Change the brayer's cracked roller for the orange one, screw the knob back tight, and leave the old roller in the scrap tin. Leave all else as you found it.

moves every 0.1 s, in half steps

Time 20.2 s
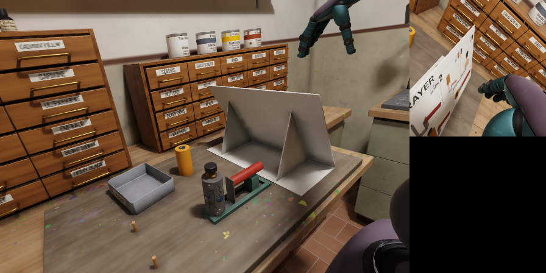C522 R577508393500600500439500579096t515488623i521606624m504606625r487607622l472604602e565460291

hold
B495500500
B481500500
R502498497 B466500500
B456500500
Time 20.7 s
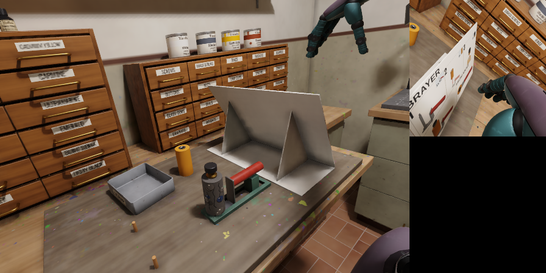C522 R580508388500600500439501579096t515488623i521606624m504606625r487607622l472604602e569460285

B458500500
B469500500
hold
hold
hold
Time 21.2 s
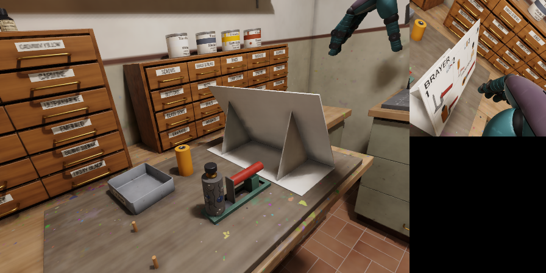C522 R588508377500600500439500579096t515488623i521606624m504606625r487607622l472604602e577460276

hold
hold
hold
hold
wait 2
Rr500498500
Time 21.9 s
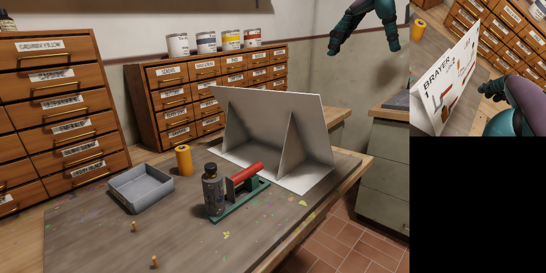C522 R588507377500600500439500579096t515488623i521606624m504606625r487607622l472604602e577460276

Ri501500500m501500500r500475500l501490505
Ri502500500m502500500r501445484l504460505
Ri502500500r502441459l507438483
Rr502462446l506448457
Rr501487462l503476456
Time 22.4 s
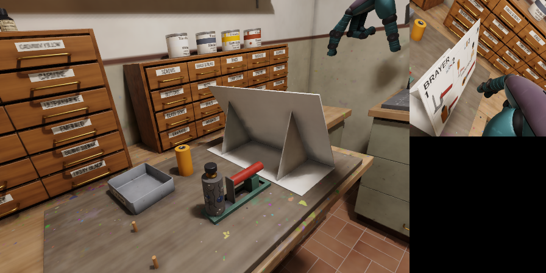C522 R588507377500600500439500579096t515488623i523606624m506606625r489540575l479538577e577460276

Rr501499484l500498475
Rr501500496l500501491
Rl501500496
R494498498496504502500r500500499l501500498
R486494496492508504500t500507501i501491501m500493500l500500499
